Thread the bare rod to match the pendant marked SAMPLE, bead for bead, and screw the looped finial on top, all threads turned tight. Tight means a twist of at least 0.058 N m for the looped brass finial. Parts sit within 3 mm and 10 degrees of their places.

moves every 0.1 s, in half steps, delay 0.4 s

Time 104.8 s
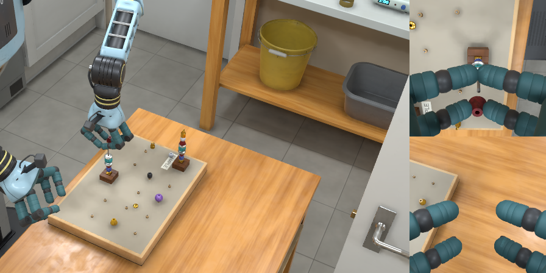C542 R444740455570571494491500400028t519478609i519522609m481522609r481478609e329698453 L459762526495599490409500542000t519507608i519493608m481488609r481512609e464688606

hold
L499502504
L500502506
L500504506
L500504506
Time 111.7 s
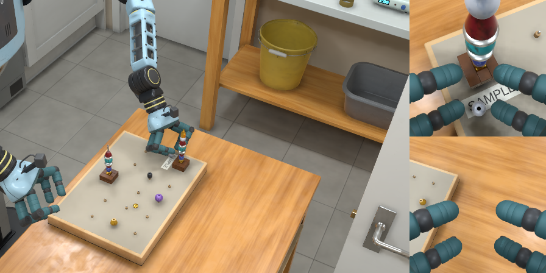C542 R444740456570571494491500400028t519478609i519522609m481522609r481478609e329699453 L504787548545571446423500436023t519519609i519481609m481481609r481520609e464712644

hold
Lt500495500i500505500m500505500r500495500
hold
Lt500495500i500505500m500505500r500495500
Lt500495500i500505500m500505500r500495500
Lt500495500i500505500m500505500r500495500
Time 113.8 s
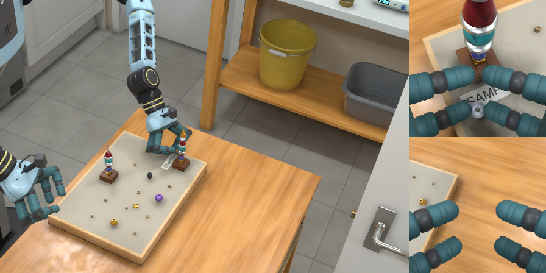C542 R444740456570571494491500400028t519478609i519522609m481522609r481478609e329699453 L503787549546571446423500436005t519511608i519490607m481487608r481513608e463713645

L498490501
hold
hold
hold
hold
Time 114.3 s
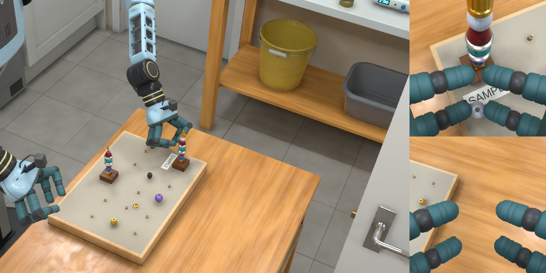C542 R444740456570571494491500400028t519478609i519522609m481522609r481478609e329699453 L503781550546571446423500436005t519511608i519490607m481487608r481513608e463709647

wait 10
L496494501
L491472499500504500500
L479446492500510500500
L455426478500518500500e504456505
L428418466500526500500e504452501
L406422454500532500500e506458492
L393432448500536500500e507466483
L385444442499536503500e512470473
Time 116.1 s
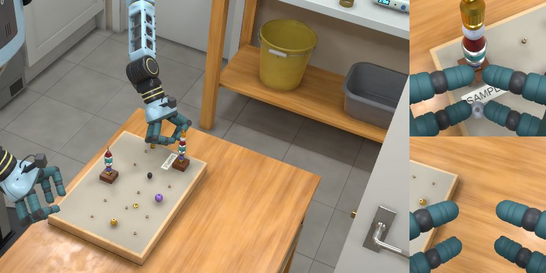C542 R444740456570571494491500400028t519478609i519522609m481522609r481478609e329699453 L501776548544571444421500439005t519511608i519490607m481487608r481513608e463705649

L383454443499536503500e511472461
L384464444501532502500
L394476450500526500500
L419494463500518500500
L449510476498512501500
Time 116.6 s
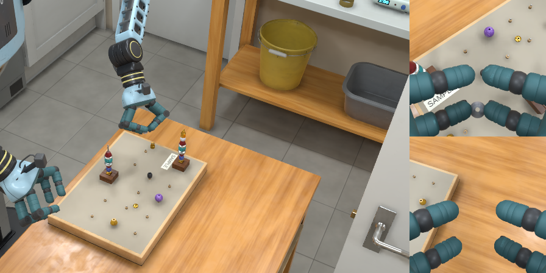C542 R444740456570571494491500400028t519478609i519522609m481522609r481478609e329698453 L480760537529570435409500459005t519511608i519490607m481487608r481513608e465697645

L474512491
hold
hold
L499498503500500500500
hold
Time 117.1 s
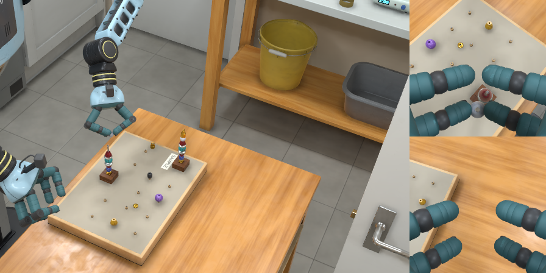C542 R444740455570571494491500400028t519478609i519522609m481522609r481478609e329698453 L462758528519571432404500474005t519511608i519490607m481487608r481513608e467698637

hold
hold
hold
hold
hold
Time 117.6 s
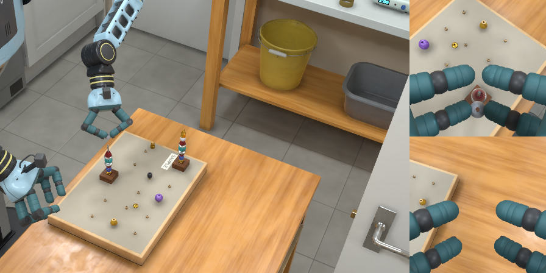C542 R444740456570571494491500400028t519478609i519522609m481522609r481478609e329698453 L461758528518571431403500474005t519511608i519490607m481487608r481513608e467698637

hold
L499500503
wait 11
L498500501
L499500496
L500502494
L501502491
L501502491
L499500492
L499502492
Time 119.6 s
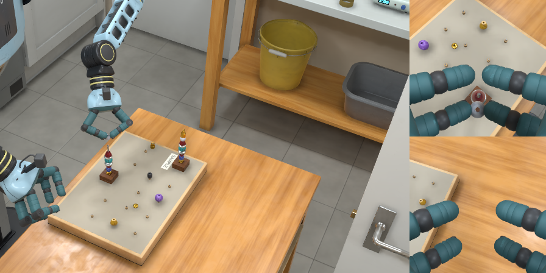C542 R444740456570571494491500400028t519478609i519522609m481522609r481478609e329698453 L461759527518571432403500474005t519511608i519490607m481487608r481513608e467698636

L499502492
L500502494
hold
L499502503
L499502503
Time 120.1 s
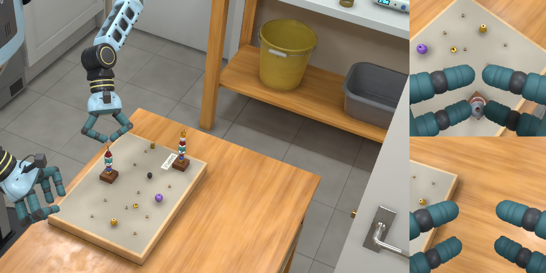C542 R444740456570571494491500400028t519478609i519522609m481522609r481478609e329698453 L461759524518571432403500474005t519511608i519490607m481487608r481513608e467699634

L499504503
L499504503
L499506503
L499506503
L499506503
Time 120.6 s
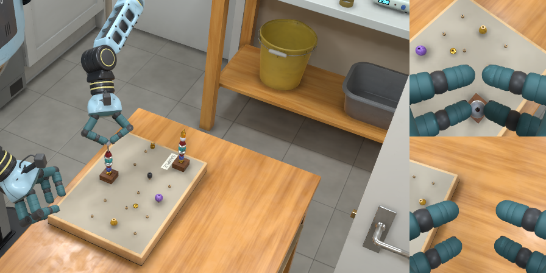C542 R444740456570571494491500400028t519478609i519522609m481522609r481478609e329698453 L462760524518571431403500474005t519511608i519490607m481487608r481513608e467699633

L499506504
L499506504
hold
hold
hold
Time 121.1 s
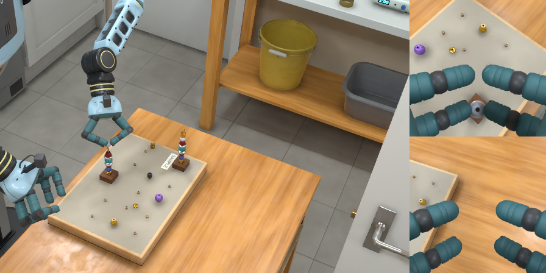C542 R444740456570571494491500400028t519478609i519522609m481522609r481478609e329698453 L461762524518571431403500474005t519511608i519490607m481487608r481513608e467700633

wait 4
L499514503
L498526501
L498524501
hold
L499502503
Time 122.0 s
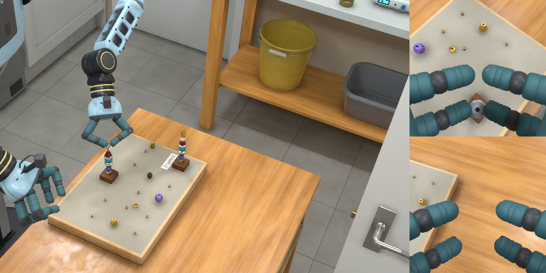C542 R444740456570571494491500400028t519478609i519522609m481522609r481478609e329698453 L462763524518571431403500474005t519511608i519490607m481487608r481513608e467701633

hold
hold
hold
hold
hold
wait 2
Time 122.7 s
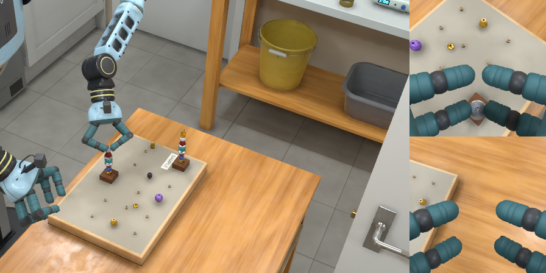C542 R444740456570571494491500400028t519478609i519522609m481522609r481478609e329698453 L462766523518571431403500474005t519511608i519490607m481487608r481513608e467703632

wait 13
R519502526501498504500t500505500i500495500m500495500r500505500 Lm500502499
R539506551501494510500 L499494503t500503501i500497501m500499500r500501500
R561512575502490518500t500505500i500495500m500495500 L499466504t500506501i500493501m500496500r500504500
R574520588501488523500t500501500i500499500m500499500r500501500 L505434509500498500500t500508501i500491502m500494501r500506501e502454512
R578528593500486527500t500502498i500496498m500497498r500503498 L526420536500492500500
R576536595499486530500t500501500i500499500m500499500r500501500e640508504 L548424565500484500500
R572542597499484530500t500502499i500497499m500496499r500503499e642506518 L566440590500476500500
R572546595498484532500t500502500i500497499m500497499r500503499 L577454604500470500500
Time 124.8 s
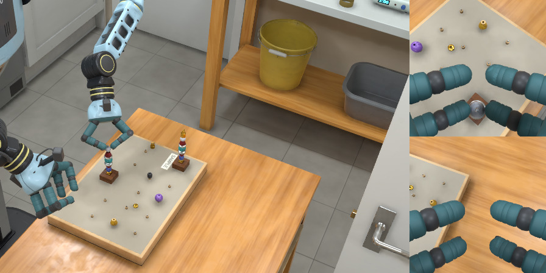C542 R453743466564577498496501400018t519483609i519517609m481518609r481483609e343700450 L462761524518571432403500474015t519516609i519485608m481484609r481516608e467700633

R569552592498482532500t500499501i500501501m500501501r500499501 L581466611500468500500e463484596
R568560588496482533500t500500501i500501501m500501501r500500501 L584474612500466500500
R564570583496482533500 L584480612500464500500
R560578577495484531500r500500501 L584482612502464499500
R553588569494484529500 L584486614502466499500
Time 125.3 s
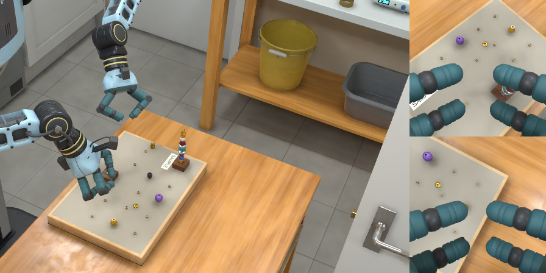C542 R469753486543590504508500400013t519485608i519514608m481515608r481485608e374702455 L476748542530570435409500458022t519519609i519481609m481481609r481519609e462693652

R545596561494486527500 L582490613502468499500
R532600547495488523500e574534594 L574496602502474499500
R520596531495490516500 L563502587502480499500
R511582513497492509500 L538502555500488500500
R503564503497496505500
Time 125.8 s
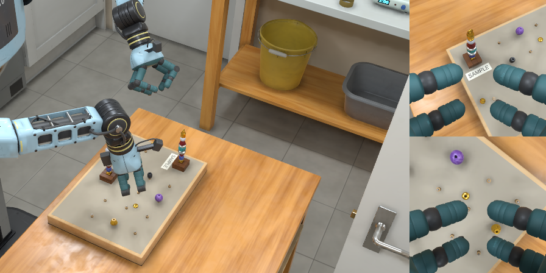C542 R482771503519598505521500402014t519485609i519515609m481516609r481485609e400708473 L494745566545570445423500436022t519519609i519481609m481481609r481519609e451694670

R497540499 L501498504
L497498499502498499500
hold
hold
hold
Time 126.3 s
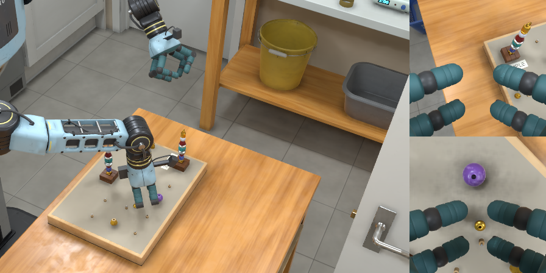C542 R485788507509600503526500403014t519485609i519515609m481516609r481484609e407715486 L503745578550570449429499430022t519519609i519481609m481481609r481519609e446695676

hold
hold
R496500495 L496498495
hold
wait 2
L496498499
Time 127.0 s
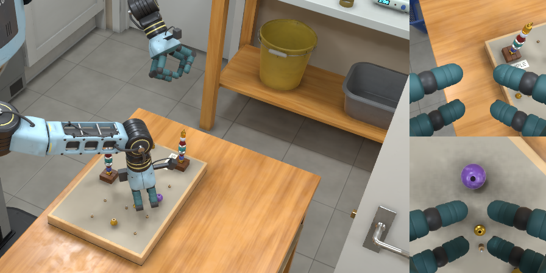C542 R485789507510599503526500403014t519485609i519515609m481516609r481484609e407715486 L503745578550571450429500429022t519519609i519481609m481481609r481519609e446695676

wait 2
R495508497
R493518498
R494524500
R496524499
R497518499
R497512499
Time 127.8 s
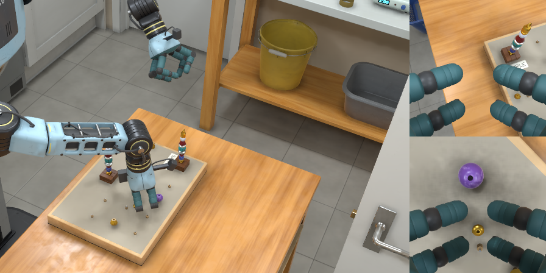C542 R485790507510599503526500403014t519485609i519515609m481516609r481484609e407716486 L503745578550571450429500429022t519519609i519481609m481481609r481519609e446695675

hold
hold
hold
Rt500505500i500495500m500495500r500505500
hold
